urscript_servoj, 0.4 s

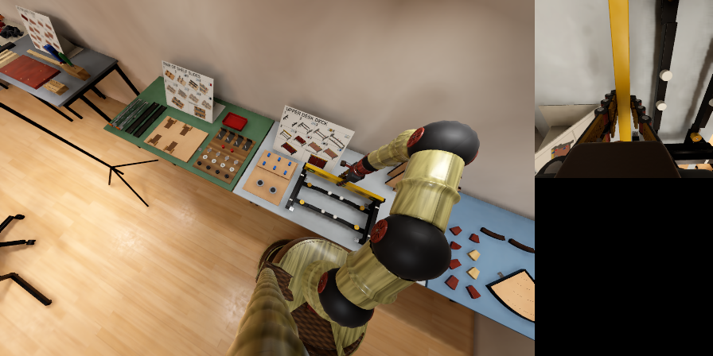R joints 3 34 38 86 23 23 66, 580 14 86, 0 16 -99, -100 1 0, 23. Torso joints 425. Base. Camera 34 218 1053, 36 18 -92, 44 -90 0
servoj([0.0550, 0.5971, 0.6573, 1.5065, 0.4055, 0.4092, 1.1475])
rq_move(210)
set_torso([0.425])
set_base([0.000, 0.000, 0.0000])

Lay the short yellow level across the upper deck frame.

servoj([0.0599, 0.5951, 0.6620, 1.5025, 0.4259, 0.4148, 1.1236])
rq_move(167)
set_base([0.000, 0.000, -0.0001])
